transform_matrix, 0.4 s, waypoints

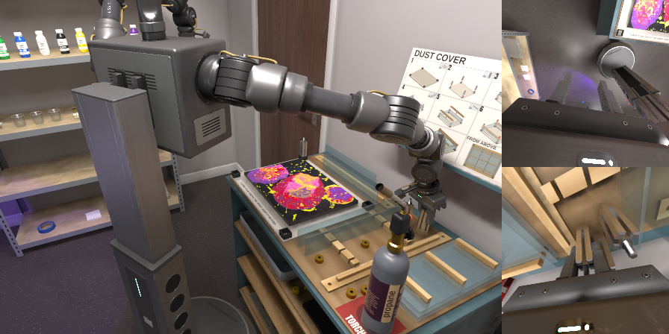R 496 -692 908, 20 -16 -97, 62 78 0, 24. L 452 300 1304, 0 0 -100, -60 -80 0, 50. Base. Camera -528 -733 1588, 70 53 -48, 58 -81 -3
right matrix: -0.757 0.621 0.203 0.496 0.600 0.783 -0.162 -0.692 -0.259 -0.001 -0.966 0.908; gripper: 0.024
left matrix: 0.801 -0.598 -0.001 0.452 -0.598 -0.801 0.001 0.300 -0.001 0.000 -1.000 1.304; gripper: 0.050
base: 0.000 0.000 0.000

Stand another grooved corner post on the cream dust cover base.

right matrix: -0.756 0.622 0.203 0.496 0.600 0.783 -0.163 -0.692 -0.260 -0.001 -0.966 0.911; gripper: 0.015
left matrix: 0.801 -0.598 0.000 0.451 -0.598 -0.801 0.000 0.300 -0.001 0.000 -1.000 1.304
